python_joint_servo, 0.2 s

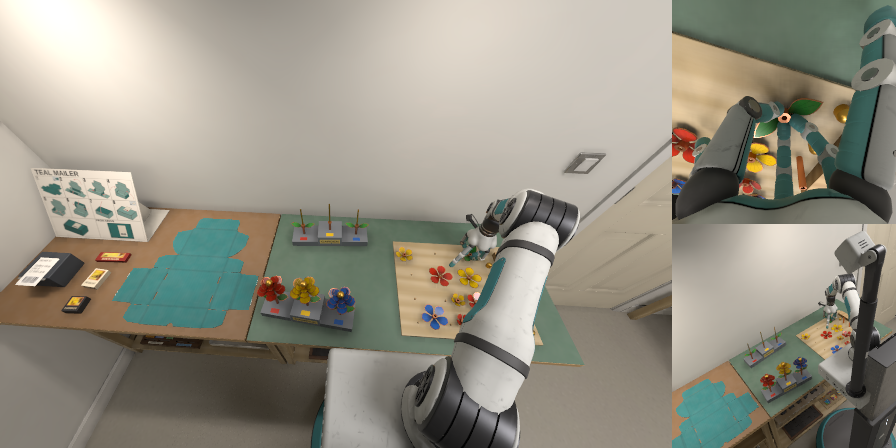R joints 30 65 70 0 45 98, 628 -323 25, 0 0 -100, -61 -79 0, 13, tips 0 -14 146, 107 -35 134, 8 12 146, -8 12 146, -107 -34 135. Torso joints 802. Base. Camera 21 190 895, 64 4 -76, 7 -100 0
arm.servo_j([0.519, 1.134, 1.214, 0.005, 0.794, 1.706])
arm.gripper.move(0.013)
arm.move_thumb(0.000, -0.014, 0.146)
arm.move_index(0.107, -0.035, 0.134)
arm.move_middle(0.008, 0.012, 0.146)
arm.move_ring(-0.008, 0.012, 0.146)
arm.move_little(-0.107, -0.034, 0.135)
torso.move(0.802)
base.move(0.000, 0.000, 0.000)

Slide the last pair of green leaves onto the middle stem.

arm.gripper.move(0.000)
arm.move_thumb(0.000, -0.009, 0.143)
arm.move_index(0.101, -0.033, 0.139)
arm.move_middle(0.007, 0.009, 0.144)
arm.move_ring(-0.005, 0.008, 0.144)
arm.move_little(-0.101, -0.032, 0.140)
